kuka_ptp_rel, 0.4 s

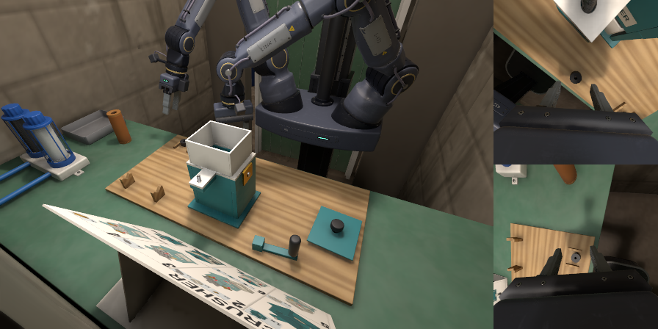R joints 30 5 -3 120 -38 29 71, 358 -453 145, 26 -22 -94, -95 -23 -21, 54. L joints -46 61 9 80 -24 58 105, 374 -185 98, 1 0 -100, 61 -79 0, 57. Torso joints 510. Camera 917 147 513, -68 -37 -63, -46 89 -2

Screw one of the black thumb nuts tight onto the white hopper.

L: PTP_REL {A1 -0.11, A2 3.39, A3 -1.20, A4 0.58, A5 -0.21, A6 -3.85, A7 1.31}
